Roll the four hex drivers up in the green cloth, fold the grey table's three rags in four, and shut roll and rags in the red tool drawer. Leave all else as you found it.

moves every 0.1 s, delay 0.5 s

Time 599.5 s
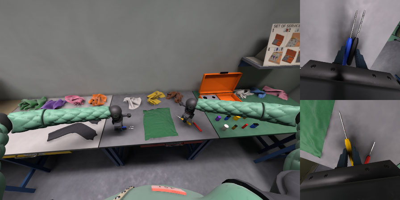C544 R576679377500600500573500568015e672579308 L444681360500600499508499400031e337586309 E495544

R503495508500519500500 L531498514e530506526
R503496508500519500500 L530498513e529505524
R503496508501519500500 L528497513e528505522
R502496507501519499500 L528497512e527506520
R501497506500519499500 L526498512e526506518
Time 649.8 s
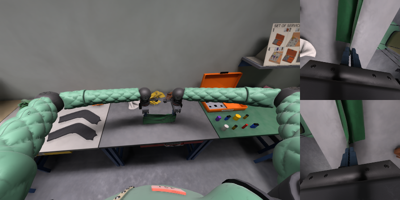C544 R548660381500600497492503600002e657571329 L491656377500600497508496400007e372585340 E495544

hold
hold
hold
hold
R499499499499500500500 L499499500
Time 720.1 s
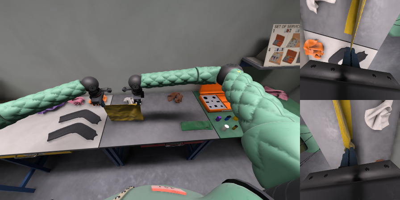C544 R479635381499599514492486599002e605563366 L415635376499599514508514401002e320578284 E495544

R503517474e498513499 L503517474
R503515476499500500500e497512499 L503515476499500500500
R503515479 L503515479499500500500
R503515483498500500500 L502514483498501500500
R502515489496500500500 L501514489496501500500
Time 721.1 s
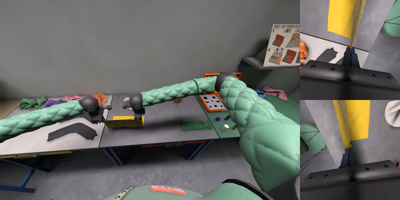C544 R481652361499599514492486599002e605575365 L416652355500599513508513401002e317582273 E495544

R500509513490500500500 L500508513489500499500e512507523
R501509514491501499500 L500508514490500500500e513507524
R501509517491500499500 L501508517491500500500e515509525
R500508519491500499500 L501508519492500500500e516510525
R500507520492500500500 L500507520492500499500
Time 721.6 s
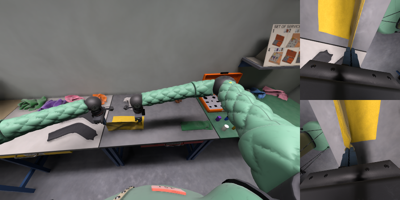C544 R480658363500600498492502600002e604579364 L416658357501600497508497400002e321586279 E495544

R501505518493500500500 L500505518493500499500
R501503514495500500500 L500503514495500500500
R501501508 L502501508497500501500
R501500503499500500500 L501500503
L501498500500500500500
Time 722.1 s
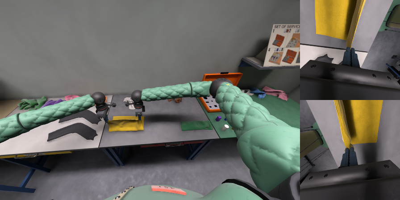C544 R480664371502598481492519598002e601582364 L416663366502598481508480402002e327589290 E495544

hold
hold
hold
hold
L501499500
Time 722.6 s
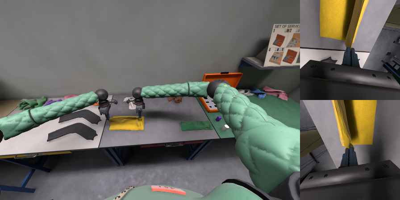C544 R480665377502597474492526596002e600583363 L416665371502596474508474404002e330591294 E495544

R501499499
hold
hold
R502499500 L501499501499500500500
R502500500499501500500 L501500503
R503502501497501500500 L502502506498501500500
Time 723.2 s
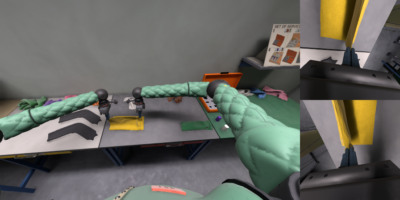C544 R480665377502597474492526596002e600583364 L416665371502596474508474404002e330591294 E495544

R503504502496501499500 L502503508497502500500
R503506504496502499500e492505501 L502505511495502500500
R503507504496502500500e492505501 L502506512495502500500
R504507504495502500500 L503507512495503500500
R504507504495503500500 L502507512495502500500
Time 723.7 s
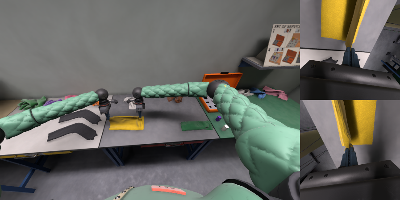C544 R481666378502596472493528596002e600584364 L416666373502596472507472404002e331591295 E495544

R503508505495503500500 L502508511495502500500
R503509505495502500500 L501508510495502500500
R502509504495502500500 L502509509496503501500
R502509505495502500500 L501509510495503500500
R502510505495502500500 L501510509495502500500
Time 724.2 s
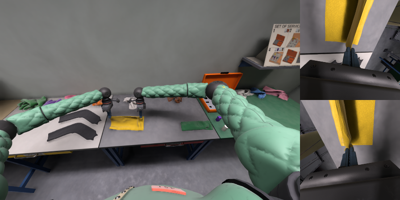C544 R481670380501594465497535593002e598586363 L417670379502593464503464407002e337594302 E495544

R502510505494501500500 L500510508495501500500
R502511505494500500500 L501511507495500501500
R501512506494500500500 L501511507494500501500
R501512507495500500500 L501512506494500500500
R502513506495500500500 L501512506495500500500
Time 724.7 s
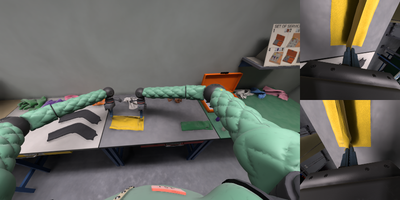C544 R482676383500590456500544590002e596591362 L417675385501589455499455411002e344597309 E495544

R501512505495500500500 L501511505495500501500
R501510504496500500500 L501509504496501501500e519505516
R501506504497500500500 L500507502497501500500
R501504502e486503502 L500503501
hold
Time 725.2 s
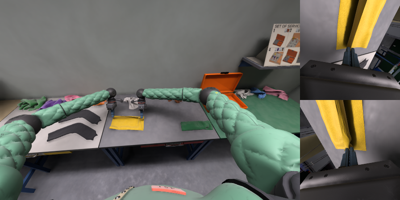C544 R482682386499585447500553585002e591596361 L417682388501584446499446416002e351601314 E495544

R501499499
hold
hold
R501497499500500500510 L501497500499500500510
R501495499500500500522 L501496500499500500522
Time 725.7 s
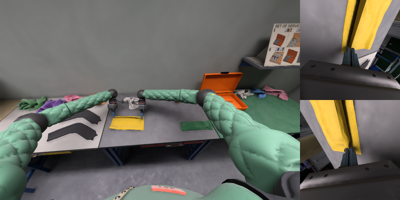C544 R482686388499582443500557582002e588598361 L417686390500582443499443418002e354602317 E495544

R501494501 L501494500
R501494502500500500514 L501494501500500501513
R501494503 L501493504
R501494505500500500507 L501494506501500500507
R501495508 L501494508
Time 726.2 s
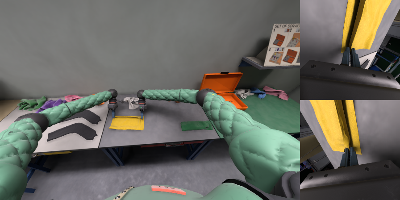C544 R482686388499582443500557582024e588598361 L417685390500581442499442419024e354602317 E495544

R501496509 L501496508500500500500
R501497509 L501497509
R501498508 L501498508
R501499505 L501498505
hold
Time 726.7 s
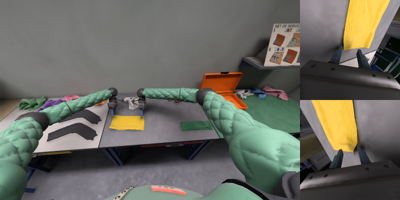C544 R482683391499582443500557582045e587597362 L417683393500582442499442418044e355601319 E495544

R501498499 L501498499
hold
hold
hold
R501495500 L501495500501499500500
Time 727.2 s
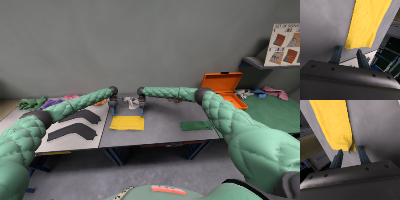C544 R482683394499582443500557582045e585597362 L417683396500581442499442419044e358601321 E495544

R502490501500500500497 L501491501501497501497
R504482504 L502483502502495502500
R506477506 L504479502502493502500
R508475508501500500500e498487505 L506478502503490503500
R510476509503500499500 L508482501503488504500
R514478510505501499500 L510485499504487504500
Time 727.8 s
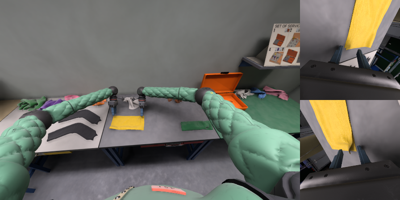C544 R482682394499582443500557582045e586596362 L417682396500582443500443418044e357601320 E495544

R518481511506502499497 L512488497505485504500
R522483513507502499500 L514489494505485505500e498499499
R523484512507501499500 L517490492504485505500
R525485512507501499500 L518491491504486504500
R527486513507501499500 L519493489504485504497
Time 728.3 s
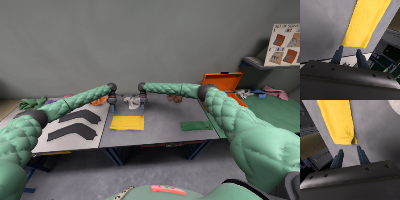C544 R485672398500584445501555584042e591589364 L419673398505585447516447417041e354598319 E495544

R527488512507501499500e513489499 L520493489505485504500
R528489512507502498500e514488498 L522493489505485504500
R527488512507502498500e514490497 L523494488504486504500
R528490512507502499500e515492496 L523495488504486505500
R526491511507501499500 L523496488505485505500
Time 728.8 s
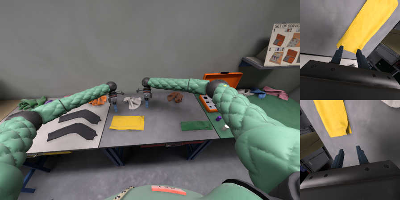C544 R497664405500590456504544590039e602582363 L427669395510589456542456420041e349598315 E495544

R523491511507501499500 L524497489505485504500
R520492510507502499500 L523499490504485504500
R518493509507503499500 L523499491504486504500
R517494508506503499500 L524500491505486505500
R516494508506503500500 L525502491505486505500
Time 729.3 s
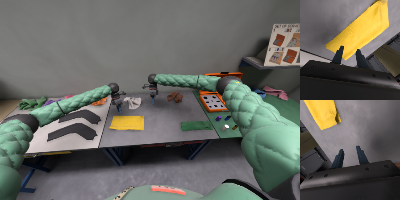C544 R510659412501594467508533594039e613575360 L438667389513594467565467431038e347599312 E495544

R515494508506503500500 L526503492504486504500e513508509
R515493508505504500500 L527504492504485504500e514508510
R514494508505504500500 L529505492505485505500
R513494507506504500500e503497499 L529507492505485505500
R513495507506504500500e505495498 L530508491505486504500
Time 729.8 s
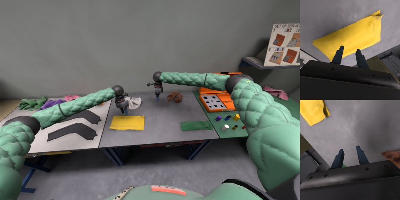C544 R519656417502598478512521597039e621572357 L449667385512597479583478448038e349602312 E495544

R512494507506503500497e504498498 L530509492505485504500
R511497506505503500497e503502498 L531510492505485504500
R510496506506504500497 L532510492504486505500
R509497505505504500500 L529511492504487504500
R506497504505503500500 L525509494504489503500
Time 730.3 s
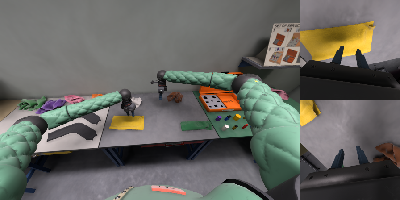C544 R526653422501599488519511598039e627568355 L463671381509599489595489471038e355607316 E495544

R504498502 L518507495503492502500
R502498501502501500500 L511504497502495502500
L504501498
hold
hold
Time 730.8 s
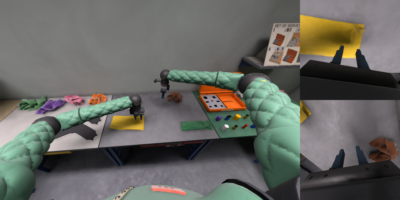C544 R531652426500600497525503597036e631567352 L478676378503600498600497495038e366614320 E495544

L499499499
hold
hold
R499498498 L498499498
R498498498
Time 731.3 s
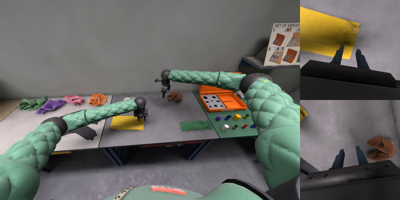C544 R532652426500600500526500596036e632567352 L483678377500600500600500501038e369616321 E495544

hold
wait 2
L499500499
L499502500
L500505500500499500500
L501507500
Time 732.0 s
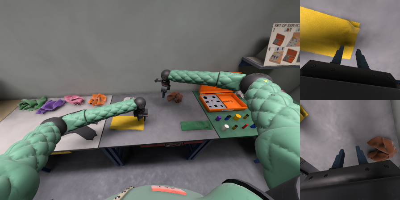C544 R532652426500600500526500596036e631567352 L482678377500600500600500501038e369616321 E495544

L502510501
L502512502
L502512502
L502512501500499500500
L501511501
L501510500e506502502
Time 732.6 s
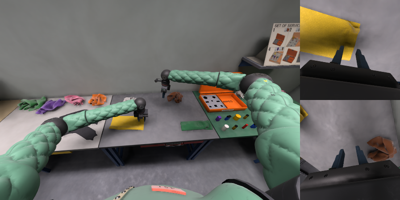C544 R532652426500600500526500596036e631567352 L482681377500600500600500502038e370618321 E495544

L500507500
L500503500
hold
hold
hold
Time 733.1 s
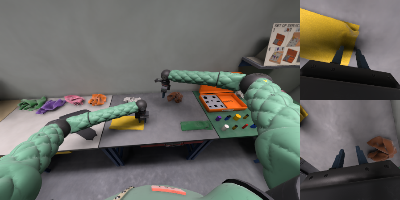C544 R532652426500600500526500596036e631567352 L484688378500600500600500502038e372620321 E495544

hold
L499501499501500499495
L498501499501500499489
hold
L498501498500500500491
L498501498
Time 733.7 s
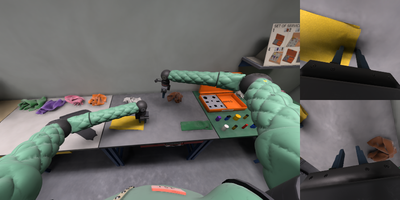C544 R532652426500600500526500596036e631567352 L484689379500600500600500502038e372620321 E495544

L498501498500500499493
L497501498
L497501498500500500495
L497501499
L498501499500500500497
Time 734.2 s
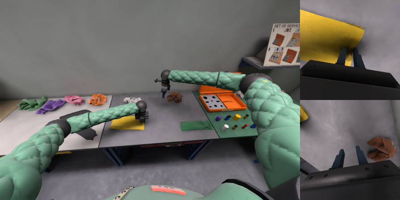C544 R532652426500600500526500596036e631567352 L483689379500600500600500503021e372620321 E495544

L497501499
L497501498500500499495
L497501498
L497501498
hold
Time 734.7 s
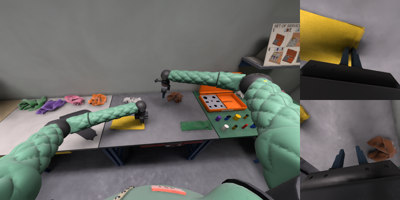C544 R532652426500600500526500596036e631567352 L482689379500600500600500503003e371620320 E495544

hold
hold
hold
hold
L499499498500500500510
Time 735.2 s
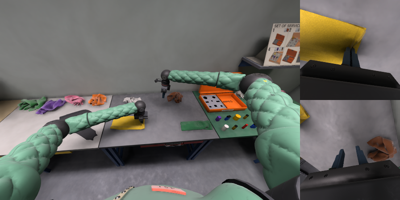C544 R532652426500600500526500596036e631567352 L482689379501600500600499502002e370620320 E495544

L499497499500500500518
L501496499
R499498498 L503495499500500500515
L503495499
L502494499500500500504
L499492499
L497490499
L493491499
L492493498
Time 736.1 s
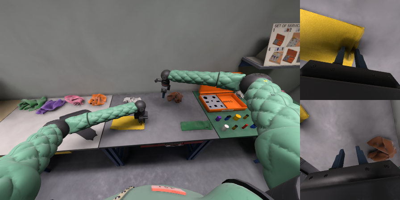C544 R532652426500600500526500596036e632567352 L483688379501600500600499502031e371620320 E495544

hold
L498497499
hold
hold
L499500499500500501500
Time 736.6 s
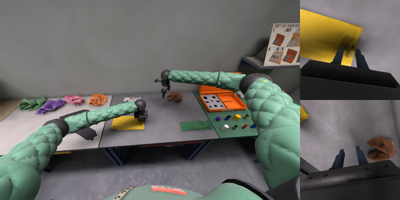C544 R532652426500600500526500596036e631567352 L481685379501600500600499503035e369618320 E495544

L499502499
L498505498500499502500
L498508498500499502500
L498509498500499502500
L498509499500499502500
L498507499500499502500
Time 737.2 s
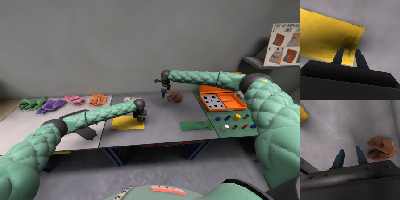C544 R532652426500600500526500596036e631567352 L480684379500600500600500502035e369618320 E495544

L498504499
L498502498500500501500
hold
hold
hold
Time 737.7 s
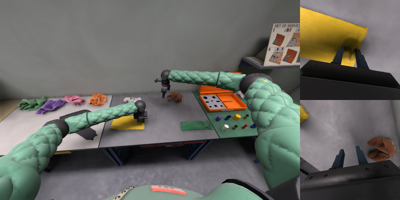C544 R532652426500600500526500596036e631567352 L480689378496600500600504504035e371620320 E495544

L498502499500500501495
R499498499 L497502499500500501490
L496502499500500501490
L496502498500500501497
L496502498
L496502498500500500492
L496502498
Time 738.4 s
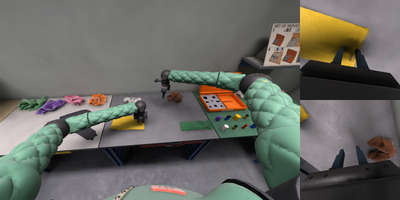C544 R532652426500600500526500596036e631567352 L480689379496600500600504504035e371620320 E495544

L496502498500500501497
hold
L497502499500500501495
L496502499
L496502499500500500497
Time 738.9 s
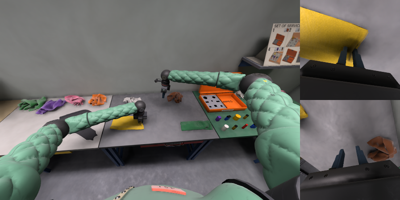C544 R532652426500600500526500596036e631567352 L478689379496600500600504504018e370620319 E495544

L496502498
L496502498500500501497
L496502498
hold
L496502499500500500500
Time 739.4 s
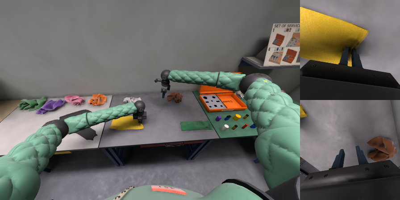C544 R532652426500600500526500596036e631567352 L478689379496600500600504504008e369620319 E495544

Le501498502
hold
hold
hold
hold
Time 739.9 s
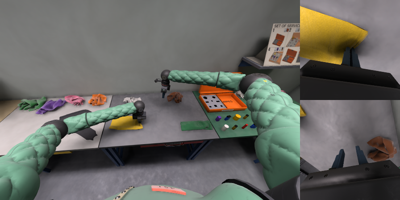C544 R532652426500600500526500596036e631567352 L477689378495600500600505504003e369619319 E495544

hold
L497500498
L497498499
L497495499
L497490499
L497486499
L498485499500501500500
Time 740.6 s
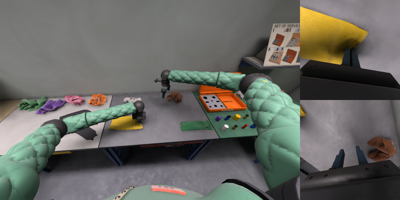C544 R532652426500600500526500596036e631568352 L476689379496600500600504504003e368618319 E495544

L498485499
L497485499500501500500
L497486499
L498488499
L499491499
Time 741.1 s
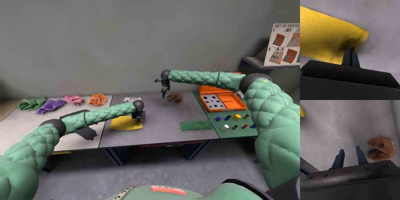C544 R532652426500600500526500596036e631567352 L475686378495600500600505504003e367617319 E495544

L499494499
L499496499
hold
hold
hold
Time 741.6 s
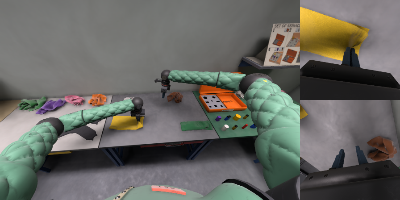C544 R532652426500600500526500596036e631567352 L475679378495600500600505503003e365615320 E495544

L500500499
L502502499
L503504499
L505506499500500499500
L506508499500499499500
L507510499
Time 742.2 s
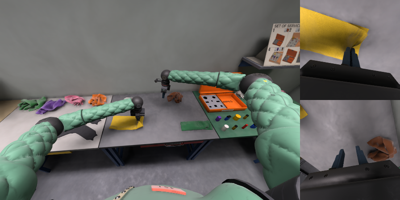C544 R532652426500600500526500596036e631567352 L474678378495600500600505503003e365614320 E495544

L506510499501499499500
L505510499
L504510499e507504503
L504508499
L503505499
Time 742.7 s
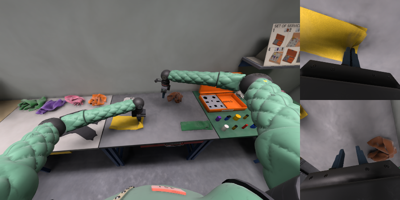C544 R532652426500600500526500596036e631567352 L477682378496600499600504504003e368617320 E495544

L502503499500500500509
hold
L500499499500500500518
L502498499
L504498499500500499514
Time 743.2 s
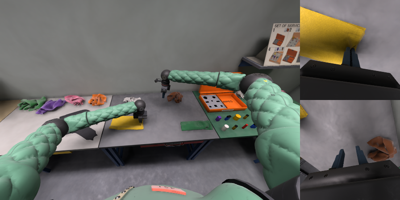C544 R532652426500600500526500596036e631567352 L480687378497600500600503504003e370619320 E495544

L505497500
L504497500
L504495499
L503494499
L502494499
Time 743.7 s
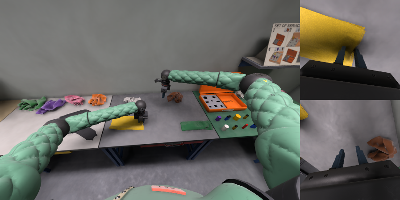C544 R532652426500600500526500596036e631567352 L481688378497600500600503504042e371619321 E495544

L500495499
hold
hold
hold
L499500499
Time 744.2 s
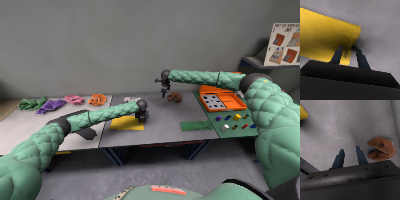C544 R532652426500600500526500596036e631567352 L483686379497600500600503504042e372619322 E495544

L498502499
L496504500
L495506500
L494507501
L494507500
L496505500
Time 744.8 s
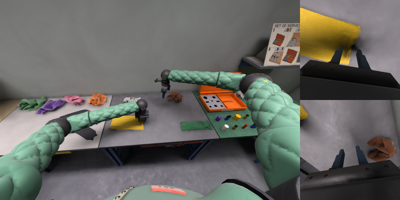C544 R532652426500600500526500596036e631567352 L483686379497600500600503504042e372619322 E495544

L498503500
L498503500500500500503
hold
L498503499500500500503
hold
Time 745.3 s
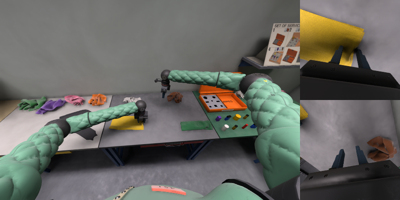C544 R532652426500600500526500596036e631567352 L481689379497600500600503504042e371620320 E495544

hold
hold
hold
L498502499500500500495
L497502499500500500491
L497502498
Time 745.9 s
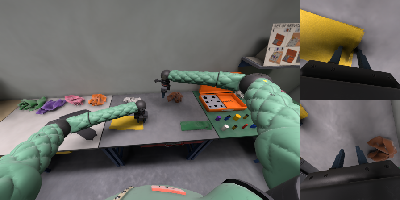C544 R532652426500600500526500596036e631567352 L480689380497600500600503505045e371620321 E495544

L497502498500500499495
L497503498
L497503498500500499496
hold
L497503498500500500496
L497503498
